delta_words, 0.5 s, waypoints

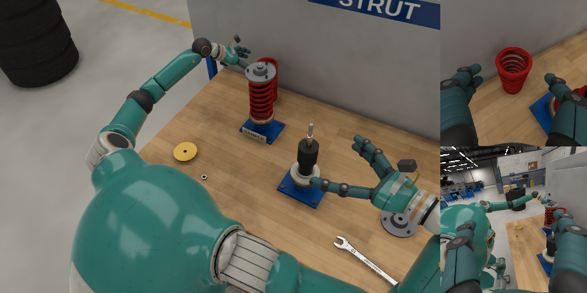R 176 589 420, -69 7 72, 72 12 68, 126, tips 0 -75 146, 12 74 147, -12 74 147. L 28 862 1131, 77 58 29, 35 1 -94, 107, tips 0 63 146, 12 -62 146, -12 -62 147. Base. Camera 1076, -9 77 63, 99 12 0

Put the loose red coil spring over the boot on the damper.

R right 0 L right 69 down 64 away 27 tipaway 0 open 1t500500500i500500500m500500500
